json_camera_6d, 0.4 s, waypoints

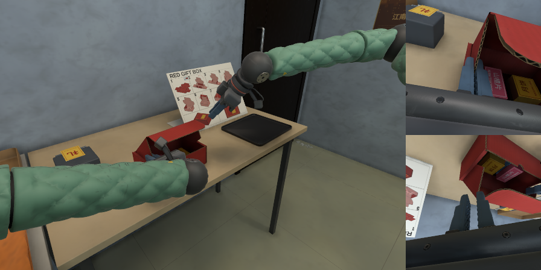R 34 -74 766, -57 57 59, -15 63 -76, 12. L -165 72 707, -65 -14 75, 74 -32 58, 2. Base. Camera 485, -2 -89 -46
{"right": {"position": [0.034, -0.074, 0.766], "rotation": [0.804, 0.528, 0.273, -0.153, 0.628, -0.763], "gripper": 0.012}, "left": {"position": [-0.165, 0.072, 0.707], "rotation": [-0.159, -0.935, -0.317, 0.745, -0.325, 0.583], "gripper": 0.002}, "base": [0.000, 0.000, 0.000]}

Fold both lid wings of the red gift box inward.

{"right": {"position": [-0.019, -0.085, 0.742], "rotation": [0.909, 0.164, 0.383, 0.248, 0.526, -0.813], "gripper": 0.048}, "left": {"position": [-0.166, 0.073, 0.708], "rotation": [-0.164, -0.934, -0.317, 0.742, -0.329, 0.584], "gripper": 0.000}, "base": [0.000, 0.000, -0.001]}
